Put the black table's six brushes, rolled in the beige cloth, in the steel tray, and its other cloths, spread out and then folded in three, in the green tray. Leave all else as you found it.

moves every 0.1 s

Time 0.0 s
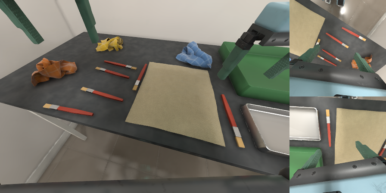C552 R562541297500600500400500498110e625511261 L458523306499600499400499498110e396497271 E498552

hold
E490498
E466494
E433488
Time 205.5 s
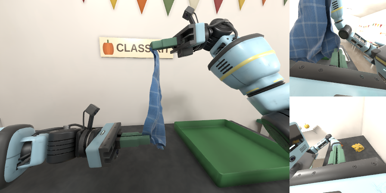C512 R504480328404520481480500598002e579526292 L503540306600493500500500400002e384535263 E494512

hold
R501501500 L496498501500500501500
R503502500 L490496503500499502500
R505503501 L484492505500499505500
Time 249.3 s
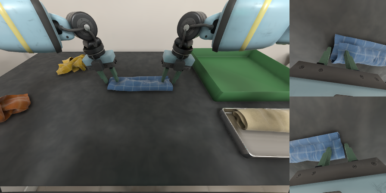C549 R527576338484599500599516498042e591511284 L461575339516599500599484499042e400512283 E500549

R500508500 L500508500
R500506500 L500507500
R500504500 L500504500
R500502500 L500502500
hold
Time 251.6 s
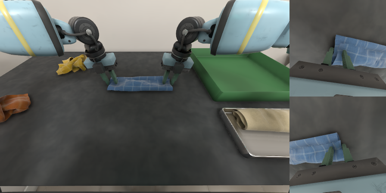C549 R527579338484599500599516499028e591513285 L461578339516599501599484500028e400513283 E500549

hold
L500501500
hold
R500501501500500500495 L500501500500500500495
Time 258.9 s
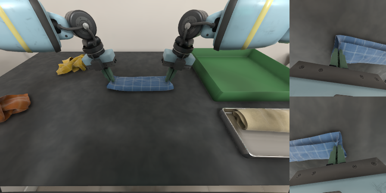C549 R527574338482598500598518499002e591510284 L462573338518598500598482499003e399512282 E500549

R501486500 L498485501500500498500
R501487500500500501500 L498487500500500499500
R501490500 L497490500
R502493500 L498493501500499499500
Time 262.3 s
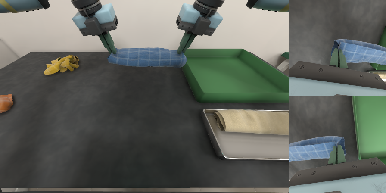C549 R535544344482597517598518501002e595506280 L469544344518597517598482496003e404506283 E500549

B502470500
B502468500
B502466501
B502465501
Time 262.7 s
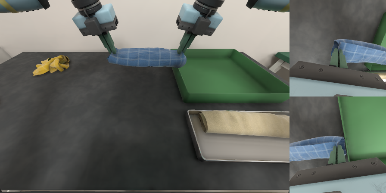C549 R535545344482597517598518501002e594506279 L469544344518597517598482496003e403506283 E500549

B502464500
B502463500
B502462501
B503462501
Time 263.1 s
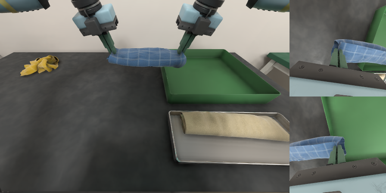C549 R534545344482597517598518501002e594506279 L469544344518597517598482496003e403506283 E500549

B503461500
B502461500
B502461500
B502461501
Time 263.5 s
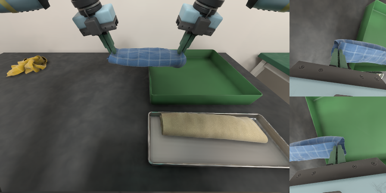C549 R534544344482597517598518501002e594506280 L469544344518597517598482496003e403506283 E500549

B503462501
B503463500
B502463500
B502464501
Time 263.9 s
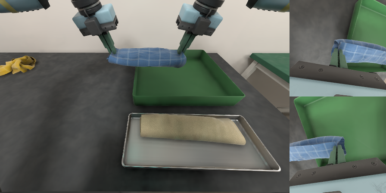C549 R535545344482597517598518501002e594506279 L469544344518597517598482496003e403506283 E500549

B502465501
B502467500
B502469500
R501499500 B502471500
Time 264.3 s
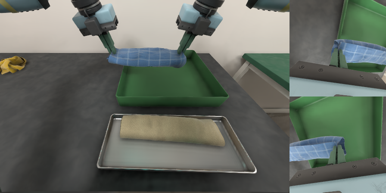C549 R534545344482597517598518501002e594506279 L469544344518597517598482496003e403506283 E500549

B502472500
B501474500
B501477501
B501479501
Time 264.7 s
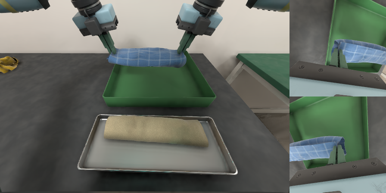C549 R534544344482597517598518501002e595506280 L469544344518597517598482496003e404506283 E500549

B501482500
B501485500
B501487500
B501489500
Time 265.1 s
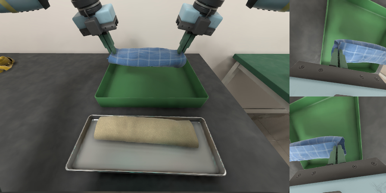C549 R534544344482597517598518501002e595506280 L469544344518597517598482496003e405506283 E500549

B501492500
B500496500
hold
hold
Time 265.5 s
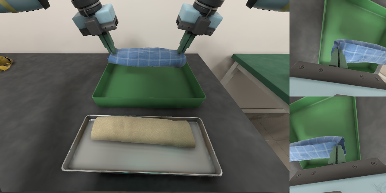C549 R534544344482597517598518501002e596506280 L469544344518597517598482496003e405506283 E500549

hold
hold
R501501505501500500500 L501501505501500500500
R501501511 L501501512
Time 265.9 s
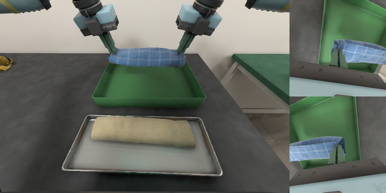C549 R534545346482597518598518501002e596506280 L470544346519597517598482495002e406506283 E500549

R502502520502500499500 L501502521502500501500
R504504528504500499500 L501503529504499502500
R505505533505501498500 L502505535505499502500
R505505536505501498500 L502506538505499502500
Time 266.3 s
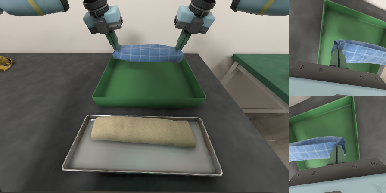C549 R536546358484596523599516502002e590508283 L471546359517596522599484495002e413508287 E500549

R504507537505500498500 L502507538505499502500
R504508535505500498500 L501508536506500501500
R504508530505501498500 L501508531505500501500
R503508524505501499500 L500509525504499502500
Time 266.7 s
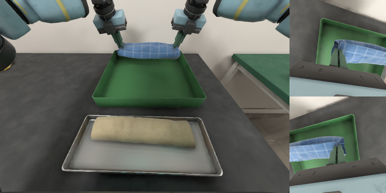C549 R537550372486595529599514503002e580512288 L472549373515595528599486494002e426513291 E500549

R503512517502500499500 L499511518
R502516512499500499500 L499515513500499501500
R501520510498500499500 L498520510498499500500
R501523508498500499500 L498524508497500500500
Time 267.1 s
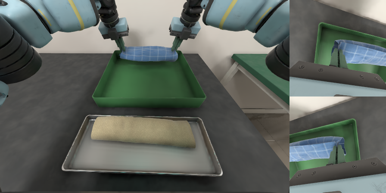C549 R537557377486595528599514503002e574517291 L473557378515595527599486495003e434517293 E500549

R502523506498501500500 L498523506
R502521504498501500500 L499521504499500501500
R502519502 L499519503498499501500
R502519501499500499500 L498518502
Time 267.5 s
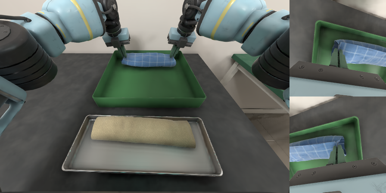C549 R537567379486596526599514502002e572522292 L473566380515596524599486495003e438523295 E500549

R502518501498500499500 L498517501499500500500
R501517500 L497517500499500500500
R501515500499500500500 L498515500
R502513500499500500500 L499513500499500501500
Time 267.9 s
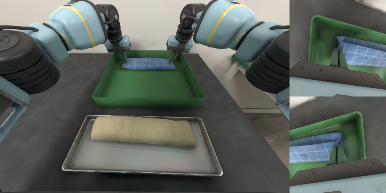C549 R538574379486596523599514502002e571525293 L473573380515596523599486495003e437527295 E500549

R501509500 L498509501
R501507500 L498506501499499500500
L498503500
hold
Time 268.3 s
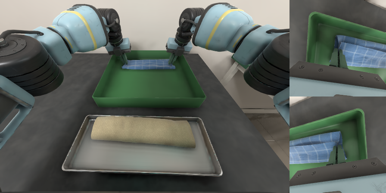C549 R537576379486596523599514502002e571527293 L473575379515596522599486495003e438528296 E500549

hold
L498500501
hold
R502501502 L498500503501500501500
R502501504501500499500 L497500505502500501500
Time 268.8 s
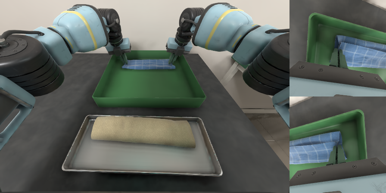C549 R537576379486596523599514502002e571527294 L473575380515596523599486495003e438528296 E500549

R502501506502500499500 L497500506503500500500
R502501505502501499510 L496500506503499500510
R503501503502501499506 L496500504502499501506
R503501502501500499506 L497500502500499501506
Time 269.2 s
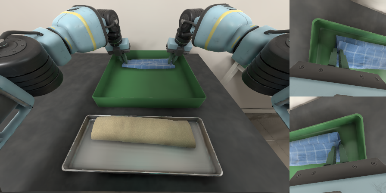C549 R538576381487596526599513502007e571527293 L471575382514596526599487495008e437528295 E500549

R501499501500500499500 L499499500500500501500
R502499500 L498499500500500502500
R504498500500501498500 L495499500500499502500
R507499500500501497500 L494499500500499503500
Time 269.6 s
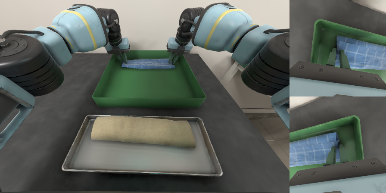C549 R540576381489596526599511501013e570527294 L470575382511596525599489496013e438528295 E500549

R509499500500501496500 L490499500500499504500
R511499500500501496503 L490498500500499504503
R510498499500501496500 L491498500500499504500
R508497499500501496500 L493497500500499504503
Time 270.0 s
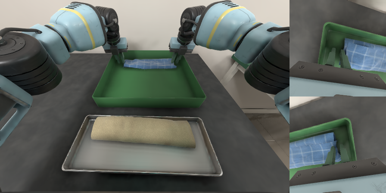C549 R544575381496596526600505500016e571526293 L466574382505597526600495497016e438527295 E500549

R504495500501501498500 L495494500501499502500
R501491500502500499500 L498491500503500500500
R501486499503500500500 L499487499503500500500
R501483498503500500504 L500483498502500500503
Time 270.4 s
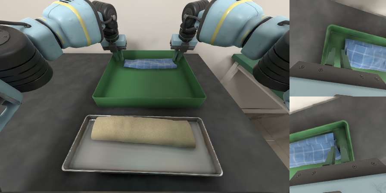C549 R545570380497596529600503499016e573523292 L465570382504596529600497498020e434525295 E500549

R501482498502500500500 L500481498502500500500
R500482497501500500504 L500482497502500500504
R500483492501500501500 L499483492501500499500
R500483486501499501503e521484490 L499482486501501499503
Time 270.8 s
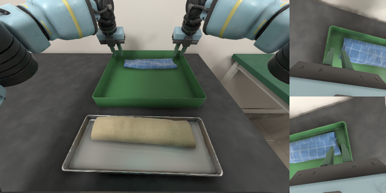C549 R545562378496595531600504500026e577519291 L465562379505595531600496497027e430520293 E500549

R501481477501499501500 L500481478501501499500e470480490
R500480470501500501504 L500480470501501498503
R500480464501500502500 L500480464
R500482460500499502503 L499482460500500498504
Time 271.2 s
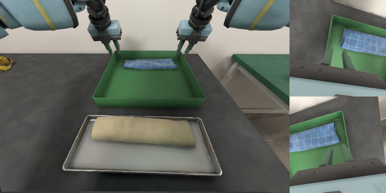C549 R545554364494594533600506500033e591511284 L464553366507594533600494496034e415512289 E500549

R500482459500499501500 L499482459
R500483460500500501503e528496483 L500482460500501499503
R500485463500500501500e524508489 L500485464500501499500e477496488
R501489469500500501504e519508492 L500488469500500499503e480504492
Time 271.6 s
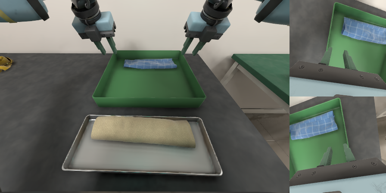C549 R545547347493594534600508501040e603509277 L464546349509594534600492496040e402506282 E500549

R500492478e512504494 L500492477e486507496
R500494485e507503497 L500495485e492506498
R500498493 L500498493e497502499
R500500498
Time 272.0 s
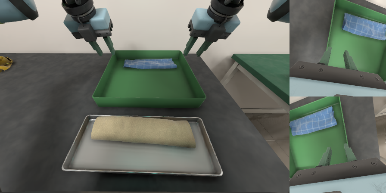C549 R545544342492594534600508501040e607510275 L464544343509594534600492496039e398508280 E500549

hold
R499500500500499500500
hold
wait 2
B500501500
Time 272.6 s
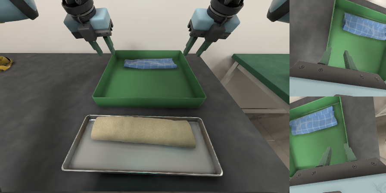C549 R544544341492594534600508502040e607510275 L464544343509594534600492496039e398508280 E500549

B500503500
B500506500
L499500500 B500508500
B499510500
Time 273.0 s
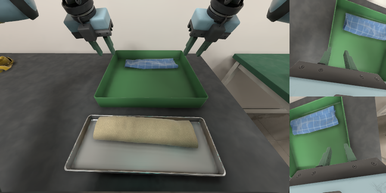C549 R544544341492594534600508502040e607510275 L464544343509594534600492496039e398508280 E500549

B499512500
B500514500
B500515500
R500500501 B499517500
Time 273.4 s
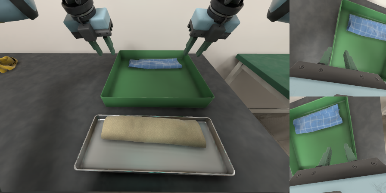C549 R544544341492594534600508502040e607510275 L464544343509594534600492496039e398508280 E500549

B499520500
B499522499
B499524499
B499525500
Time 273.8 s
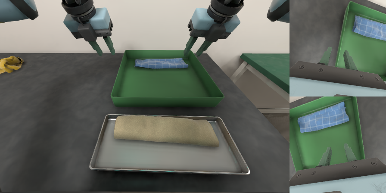C549 R545544342492594534600508502040e607510275 L464544343509594534600492496039e398508280 E500549

B500527500
B500528500
B499530500
B498531500
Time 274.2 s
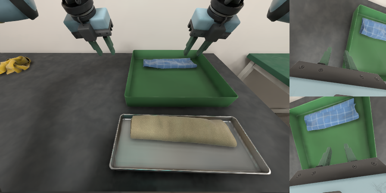C549 R545544342492594534600508502040e607510275 L464544343509594534600492496039e398508280 E500549

B499533499
B499534499
B499535500
B499536500
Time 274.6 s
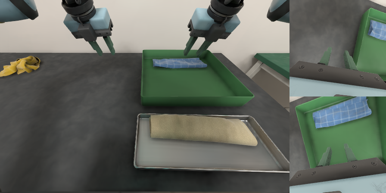C549 R545544342492594534600508502040e607510275 L464544343509594534600492496039e398508280 E500549

B499537500
B499538500
B498538500
B498539499
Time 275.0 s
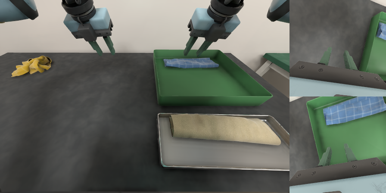C549 R545544342492594534600508502040e607510275 L464544343509594534600492496039e398508280 E500549

B499539499
B499540500
B499540500
B499540499
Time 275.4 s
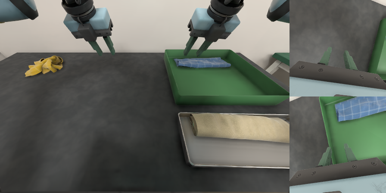C549 R545544342492594534600508502040e607510275 L464544343509594534600492496039e398508280 E500549

B499540499
B498540500
B498539500
B499539500
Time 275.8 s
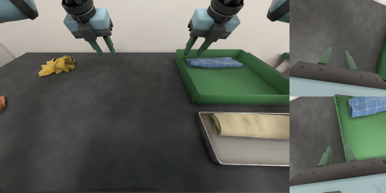C549 R545544342492594534600508502040e607510275 L464544343509594534600492496039e398508280 E500549

B499538500
B499538500
B499537499
B499536499
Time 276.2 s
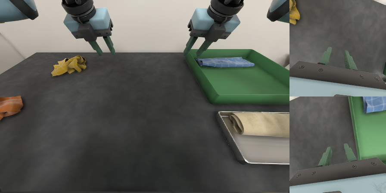C549 R545544342492594534600508502040e607510275 L464544343509594534600492496039e398508280 E500549

B499535500
B499534500
B499533500
B498532500
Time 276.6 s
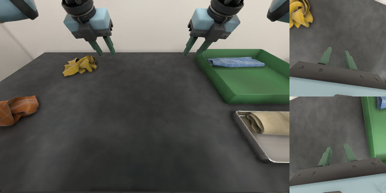C549 R545544342492594534600508502040e607510275 L464544343509594534600492496039e398508280 E500549

B499531499
B499529499
B499527500
B499525500
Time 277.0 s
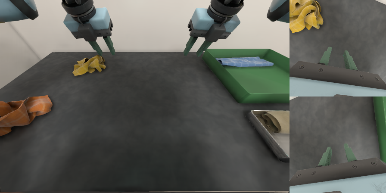C549 R545544342492594534600508502040e607510275 L464544343509594534600492496039e398508280 E500549

B499524500
B499522500
B500520500
B500518500
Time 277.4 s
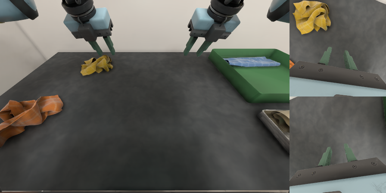C549 R545544342492594534600508502040e607510275 L464544343509594534600492496039e398508280 E500549

B499517500
B499515500
B500512499
B500510499
